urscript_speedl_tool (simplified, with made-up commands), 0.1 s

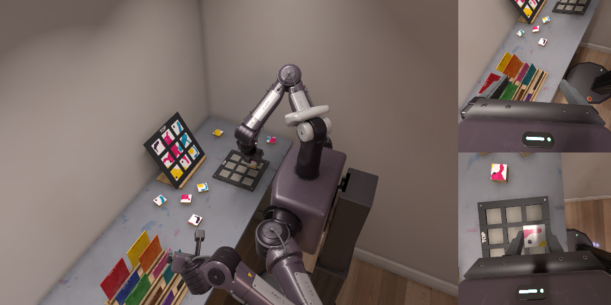R 86 1089 1101, 18 92 35, 89 -1 -45, 45. L -142 894 498, -23 73 64, 95 32 -2, 110. Base. Camera 1180, -2 68 73, 100 3 0

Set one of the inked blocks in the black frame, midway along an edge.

right: speedl(in_tool([-0.009, 0.005, 0.020, 0.00, 0.00, 0.00]), a=5)
right: rq_move(173)
left: speedl(in_tool([0.000, 0.005, -0.004, 0.00, 0.00, 0.00]), a=5)
left: rq_move(0)
set_base([0.000, 0.000, 0.00])
